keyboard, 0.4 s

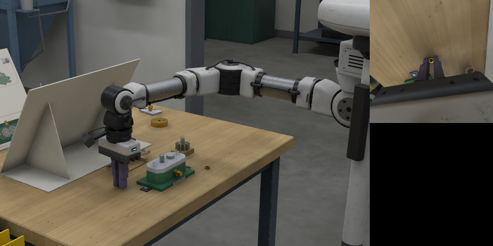R -165 668 1454, 0 100 -1, -73 0 69, 12. Base. Camera 683, 0 33 94, 100 0 0

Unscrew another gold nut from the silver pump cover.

> z10
